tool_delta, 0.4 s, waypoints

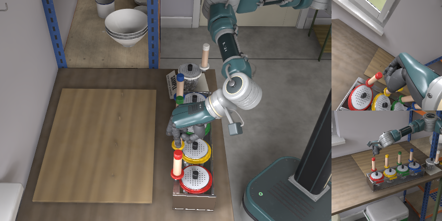R 43 816 648, -19 98 -4, -98 -19 3, 0, tips 21 44 80, 17 48 125, 6 44 75, -10 40 66, -23 38 60. Base. Camera 1047, 1 73 68, 100 -1 0

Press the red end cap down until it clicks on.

R504499504499500501500t500500500i500500500m500500500r500500500l500500501 B500500500
